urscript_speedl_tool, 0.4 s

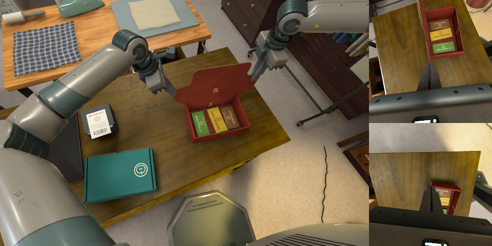R 308 582 479, 0 100 1, 23 1 -97, 2. L -12 590 403, 41 90 11, 24 1 -97, 2. Base. Camera 781, 5 91 42, 100 -5 0

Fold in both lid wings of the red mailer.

speedl(in_tool([-0.004, 0.021, 0.000, -0.03, 0.02, 0.62]), a=5) # right
rq_move(255) # right
speedl(in_tool([0.004, 0.032, 0.002, 0.25, -0.02, -0.58]), a=5) # left
rq_move(255) # left
set_base([0.000, 0.000, 0.000])
